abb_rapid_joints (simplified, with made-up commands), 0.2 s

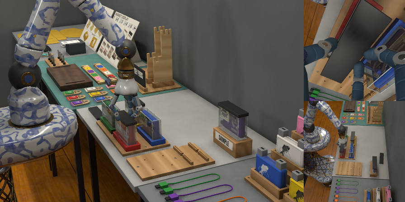R joints -4 20 -19 127 7 37 -20, 397 -83 119, -4 -2 -100, 100 0 -4, 36, tips 0 -36 146, 13 17 142, -13 17 142. Torso joints 548. Base. Camera -115 -1612 780, 35 87 -35, 92 -39 -4
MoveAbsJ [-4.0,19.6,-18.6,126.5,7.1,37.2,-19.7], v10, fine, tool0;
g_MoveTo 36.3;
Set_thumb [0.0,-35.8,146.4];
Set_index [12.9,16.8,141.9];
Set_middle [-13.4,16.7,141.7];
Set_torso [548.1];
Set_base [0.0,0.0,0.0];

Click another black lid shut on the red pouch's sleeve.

MoveAbsJ [-3.3,21.4,-18.1,124.4,7.9,39.9,-20.4], v50, fine, tool0;
g_MoveTo 21.4;
Set_thumb [0.0,-12.2,138.4];
Set_index [6.8,3.8,136.8];
Set_middle [-7.3,3.7,136.6];
Set_base [0.1,0.1,0.0];
